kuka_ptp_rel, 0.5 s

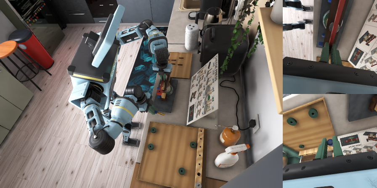R joints 131 62 -99 136 -100 88 -96, 418 -263 1078, 41 -8 -91, 18 98 -1, 16. L joints 128 5 -92 79 109 -94 -25, 470 -36 1119, -2 0 -100, 99 -17 -2, 7. Torso joints 459. Base. Camera 570 -783 2028, -21 55 -81, 98 12 -17

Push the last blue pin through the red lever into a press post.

R: PTP_REL {A1 -0.01, A2 0.04, A3 -0.01, A4 -0.02, A5 -0.01, A6 -0.03, A7 -0.06}
R: GRIP(0.0)
L: PTP_REL {A1 -0.88, A2 0.48, A3 -0.60, A4 1.79, A5 -1.63, A6 1.44, A7 1.00}
L: GRIP(0.0)
